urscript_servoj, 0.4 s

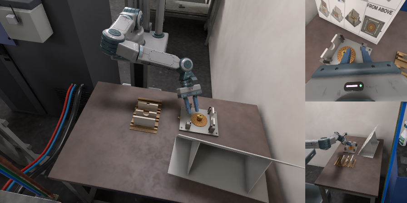R joints 5 79 75 111 45 -67 93, 538 420 920, 64 36 -68, 49 -87 0, 33. Torso joints 560. Base. Camera 1125 285 1624, -65 -8 -76, -17 98 5
servoj([0.0806, 1.3805, 1.3130, 1.9300, 0.7824, -1.1705, 1.6194])
rq_move(179)
set_torso([0.560])
set_base([0.000, 0.000, 0.0000])

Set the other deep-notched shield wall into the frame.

servoj([0.3753, 1.3388, 1.2866, 2.0570, 0.7924, -0.7755, 1.3068])
set_base([0.000, 0.000, 0.0006])
